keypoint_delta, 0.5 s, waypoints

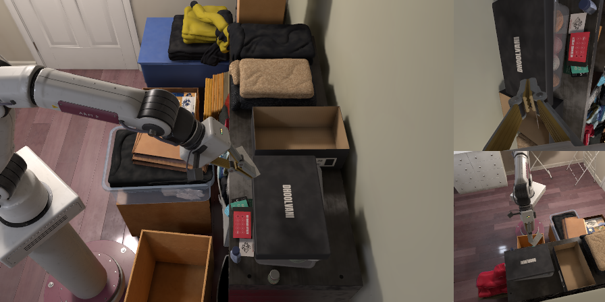R 50 770 490, 66 75 -1, -74 65 -14, 1. Camera 1958, 0 81 58, 100 0 0

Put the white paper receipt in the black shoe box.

R596542653493505479499498479
